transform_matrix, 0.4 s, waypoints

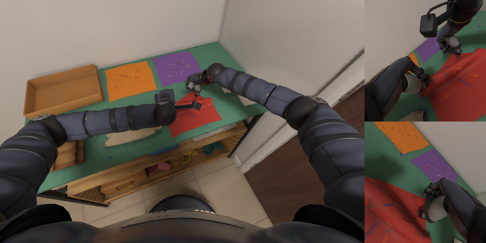R 666 -55 806, 1 1 -100, 84 54 2, 31, tips 15 24 124, 21 70 126, 4 69 125, -13 70 121, -27 72 109. L 540 45 860, 27 -5 -96, -95 -16 -26, 0, tips 12 -44 123, 22 -47 125, 4 -56 124, -12 -47 122, -28 -50 110. Base. Head 0 58. Camera 119 0 1403, 53 0 -85, 0 -100 0
right matrix: -0.541 0.841 0.014 0.666 0.841 0.541 0.008 -0.055 -0.001 0.016 -1.000 0.806; gripper: 0.031; thumb: 0.015 0.024 0.124; index: 0.021 0.070 0.126; middle: 0.004 0.069 0.125; ring: -0.013 0.070 0.121; little: -0.027 0.072 0.109
left matrix: 0.144 -0.952 0.271 0.540 -0.985 -0.163 -0.051 0.045 0.093 -0.259 -0.961 0.860; gripper: 0.000; thumb: 0.012 -0.044 0.123; index: 0.022 -0.047 0.125; middle: 0.004 -0.056 0.124; ring: -0.012 -0.047 0.122; little: -0.028 -0.050 0.110
base: 0.000 0.000 0.000
head: 0.001 1.014

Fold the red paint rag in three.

right matrix: -0.542 0.841 0.013 0.666 0.841 0.541 0.007 -0.053 -0.001 0.015 -1.000 0.801; gripper: 0.030; thumb: 0.015 0.025 0.124; ring: -0.013 0.069 0.122
left matrix: 0.144 -0.952 0.271 0.540 -0.985 -0.163 -0.051 0.045 0.093 -0.259 -0.961 0.861; thumb: 0.016 -0.053 0.120; index: 0.020 -0.041 0.122
head: 0.003 1.013
